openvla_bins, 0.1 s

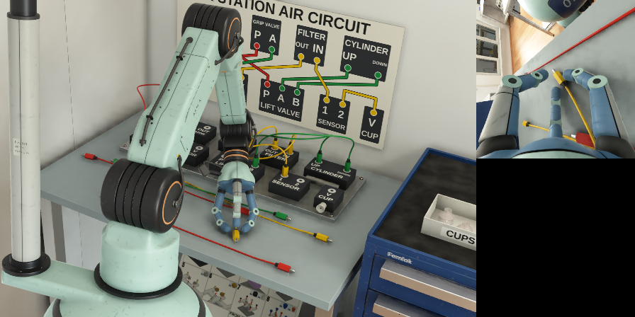R -5 152 1579, 0 90 -43, -7 42 90, 29, tips 0 -22 147, 19 11 147, -20 12 147. Base. Camera 934, 6 -87 -49

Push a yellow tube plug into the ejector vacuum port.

128 130 129 128 128 128 48 128 130 128 126 127 128 130 127 128 128 128 128
